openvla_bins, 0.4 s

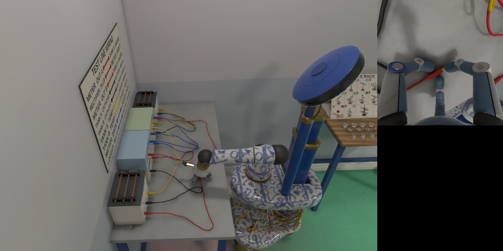R 56 273 1460, -9 50 86, 68 -60 42, 25, tips 0 -22 132, 16 10 133, -19 11 132. Base. Camera 1134, -3 -78 -63

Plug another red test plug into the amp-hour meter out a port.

131 121 107 140 125 130 27 128 133 126 125 126 126 131 126 126 128 128 128
